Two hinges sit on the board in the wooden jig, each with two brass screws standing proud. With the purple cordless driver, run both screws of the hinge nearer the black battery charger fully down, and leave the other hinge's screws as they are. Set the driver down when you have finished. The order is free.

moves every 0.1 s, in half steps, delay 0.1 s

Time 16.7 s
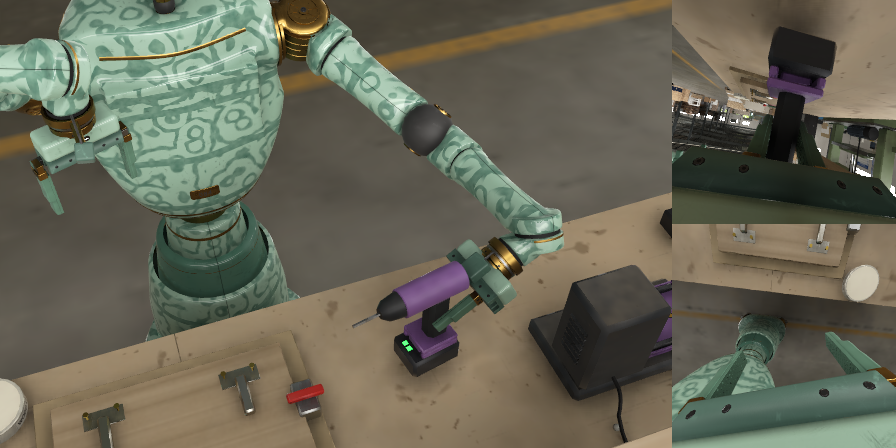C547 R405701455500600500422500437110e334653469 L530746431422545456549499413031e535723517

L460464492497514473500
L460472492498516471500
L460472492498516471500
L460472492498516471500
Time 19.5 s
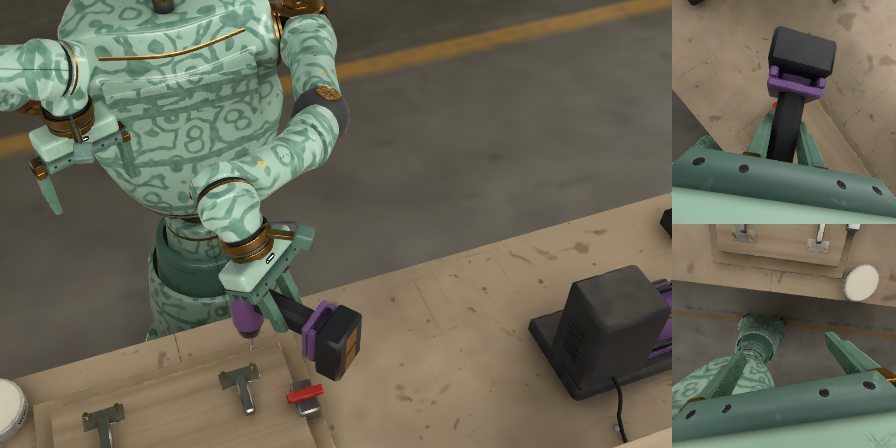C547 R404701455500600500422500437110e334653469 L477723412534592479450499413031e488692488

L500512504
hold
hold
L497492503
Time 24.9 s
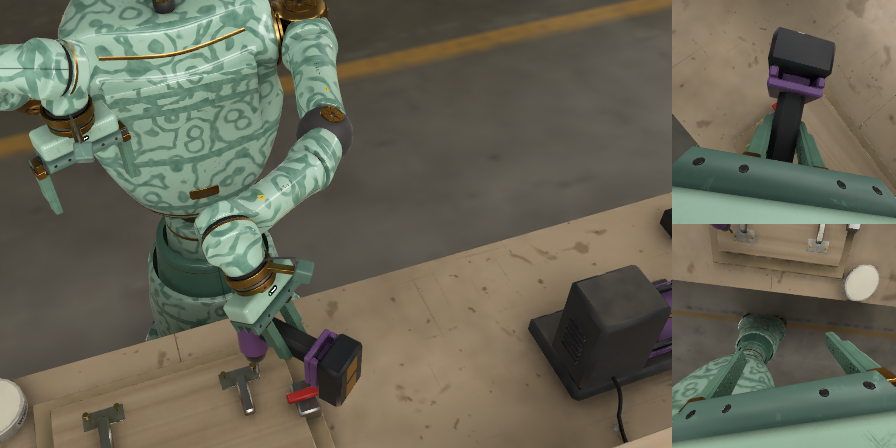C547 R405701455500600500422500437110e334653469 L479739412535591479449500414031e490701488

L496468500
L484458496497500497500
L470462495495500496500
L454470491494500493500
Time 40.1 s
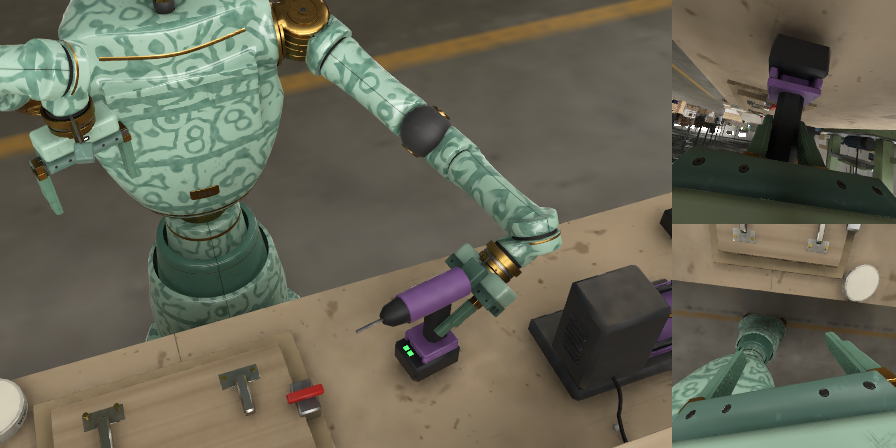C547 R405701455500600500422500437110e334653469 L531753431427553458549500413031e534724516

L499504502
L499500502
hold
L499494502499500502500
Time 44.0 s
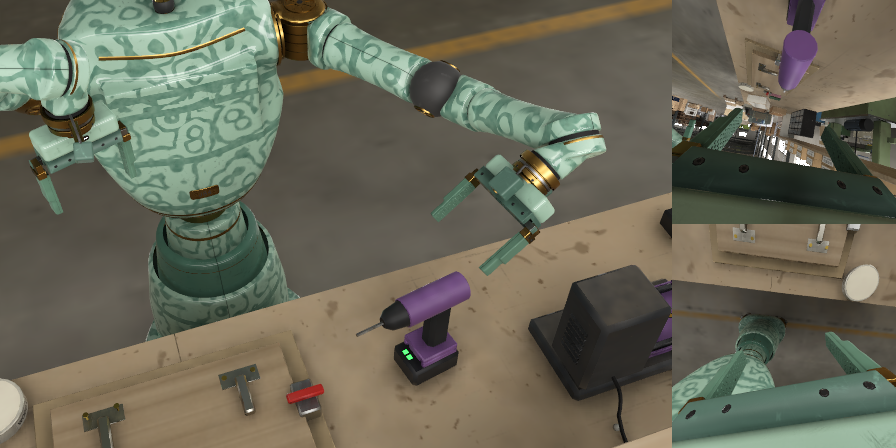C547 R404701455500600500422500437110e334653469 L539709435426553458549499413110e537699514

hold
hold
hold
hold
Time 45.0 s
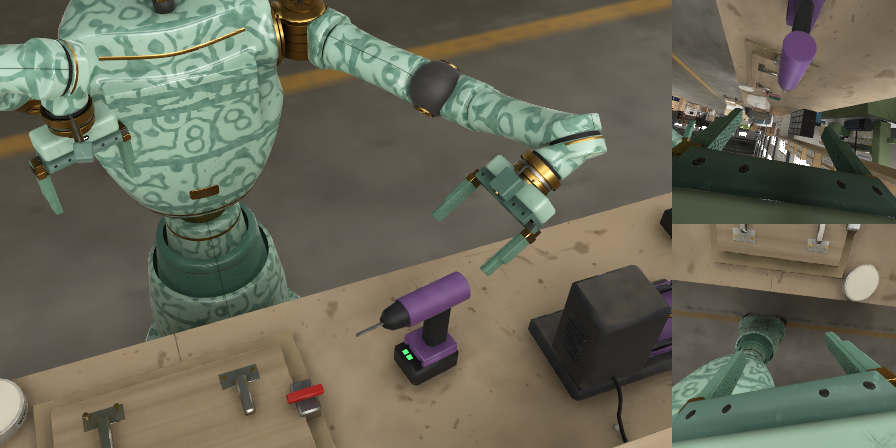C547 R405701455500600500422500437110e334653469 L539709435426553458549499413110e537699514

done
